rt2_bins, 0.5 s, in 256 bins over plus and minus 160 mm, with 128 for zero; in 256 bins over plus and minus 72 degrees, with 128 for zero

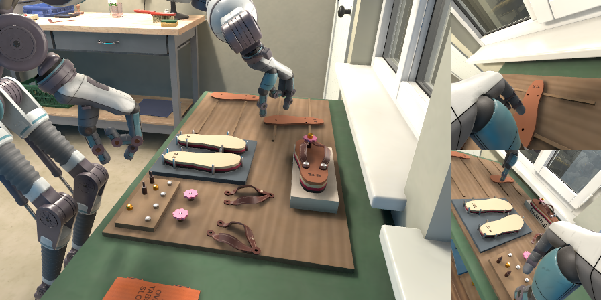R 533 -369 136, -1 0 -100, 85 53 0, 12, tips 22 35 153, 23 81 155, 8 55 93. L 793 89 83, 1 -2 -100, -65 -76 1, 47, tips 21 -12 154, 21 -104 154, 9 -54 92. Base. Camera 880 -910 464, -21 86 -47, 97 23 0

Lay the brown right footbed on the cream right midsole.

0 128 128 128 128 128 128 229 128 128 128 128 128 128 128 128 128 158 165 120 127 129 194 154 128 128 128 128 128 128 128 128 128 128 128 128
